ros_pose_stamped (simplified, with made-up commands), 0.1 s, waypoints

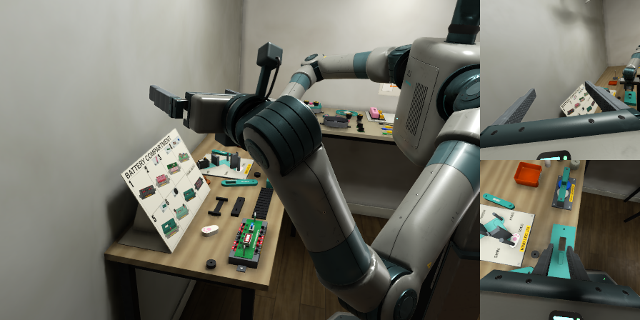R 443 -417 961, -4 -47 -88, -100 9 -1, 35. L 640 347 1398, 56 -83 -7, -83 -55 -13, 128. Camera 519 934 1556, 6 -90 -42, -100 -8 4
right_pose: {position: {x: 0.4431, y: -0.4173, z: 0.9608}, orientation: {x: 0.652, y: -0.717, z: 0.167, w: 0.178}}
right_gripper: {position: 0.0351}
left_pose: {position: {x: 0.6402, y: 0.3470, z: 1.3977}, orientation: {x: 0.622, y: -0.385, z: 0.622, w: 0.280}}
left_gripper: {position: 0.1280}

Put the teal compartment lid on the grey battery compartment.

right_pose: {position: {x: 0.4378, y: -0.3834, z: 0.9413}, orientation: {x: 0.661, y: -0.725, z: 0.132, w: 0.142}}
left_pose: {position: {x: 0.6405, y: 0.3467, z: 1.3976}, orientation: {x: 0.622, y: -0.385, z: 0.622, w: 0.280}}
